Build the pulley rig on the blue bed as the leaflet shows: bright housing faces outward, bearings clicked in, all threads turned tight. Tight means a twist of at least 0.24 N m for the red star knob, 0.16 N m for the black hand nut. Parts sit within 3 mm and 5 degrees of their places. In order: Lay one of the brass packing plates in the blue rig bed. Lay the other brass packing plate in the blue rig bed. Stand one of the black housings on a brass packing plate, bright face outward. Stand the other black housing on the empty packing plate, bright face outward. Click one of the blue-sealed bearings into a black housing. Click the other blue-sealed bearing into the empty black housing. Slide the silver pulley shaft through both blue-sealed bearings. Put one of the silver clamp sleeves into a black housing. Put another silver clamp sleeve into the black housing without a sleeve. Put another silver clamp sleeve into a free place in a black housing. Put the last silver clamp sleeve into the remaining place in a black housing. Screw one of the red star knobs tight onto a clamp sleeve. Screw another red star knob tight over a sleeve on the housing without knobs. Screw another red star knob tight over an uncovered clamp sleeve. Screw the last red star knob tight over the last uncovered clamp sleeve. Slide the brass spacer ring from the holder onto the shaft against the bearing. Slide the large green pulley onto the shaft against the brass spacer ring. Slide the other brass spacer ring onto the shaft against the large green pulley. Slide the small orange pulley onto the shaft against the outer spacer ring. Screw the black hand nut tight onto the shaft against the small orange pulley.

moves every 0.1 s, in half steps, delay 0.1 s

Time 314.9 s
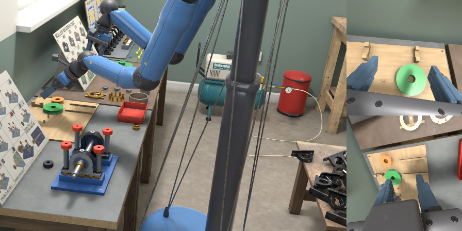C524 R424656723472596503595528489044e510639716 L385687694429568518524499597094e487637631

L504548529502514513500
L501528509502506506500
hold
hold
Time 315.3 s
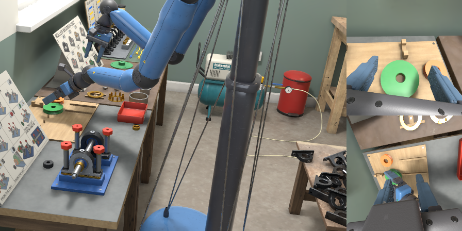C524 R424656723472596503595528489044e510639716 L386695701425561526533500594094e486636634

hold
hold
hold
L502510499
L503522498
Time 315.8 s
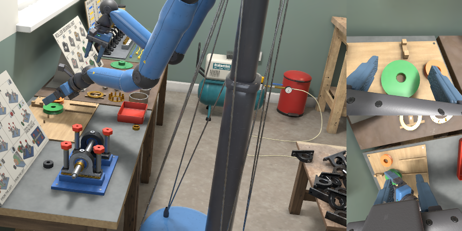C524 R424656723472596502595528489044e510639716 L386695701426562526533500594094e486636634

L503538498
L502548499
L500536500
L501518502500502500500
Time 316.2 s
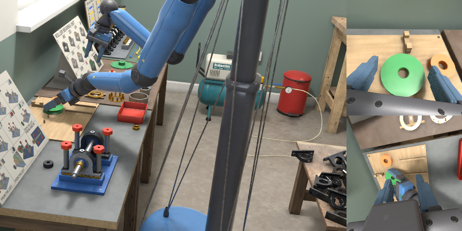C524 R424655723472596503595528489044e510639716 L386703700426562526533500594094e484635636

L502508499
hold
hold
L500500500500500500460
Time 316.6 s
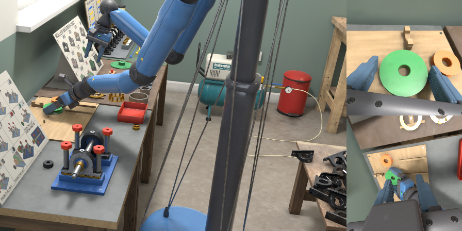C524 R424656723472596502595528489044e510639716 L386706700426562526534500594094e483634637

L500500500500500500460
L501500502500500500460
hold
L500498500
L500498500500500500460
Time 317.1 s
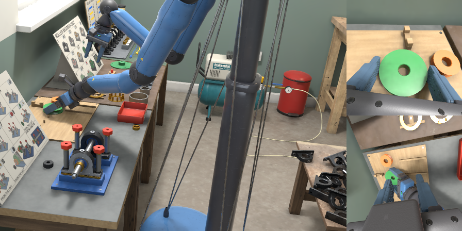C524 R424656723472596502595528489044e510639716 L386706700426562526534500594083e483634637

L500498500500500500490
L500498500500500500490
L500498500500500500490
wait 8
L502496499
hold
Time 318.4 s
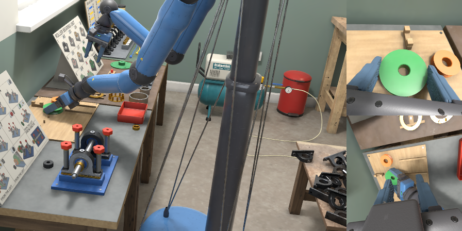C524 R424656723472596502595528489044e510639716 L386706700426562526534500594082e483634637

hold
hold
L500484500
L499464496500498500500
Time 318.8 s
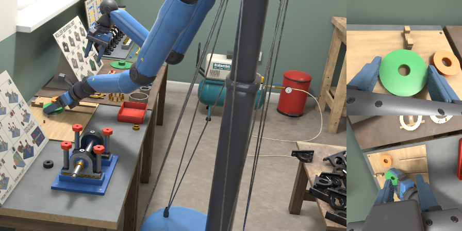C524 R424656723472596502595528489044e510639716 L386705700426562526534500594082e483635636

L498436484500494500500
L497412472501490502500
L497400448500482500500
L497400425499474496500
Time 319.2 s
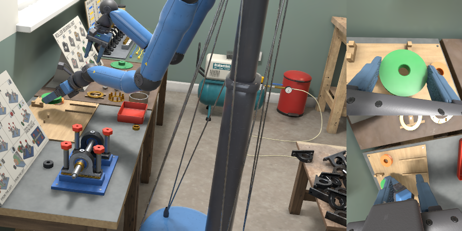C524 R424656723472596502595528489044e510639716 L386690696425562522528500596082e488638632

L502412407499464486500
L505426392500456476500
L513440382500452470500
L519450377502450466500
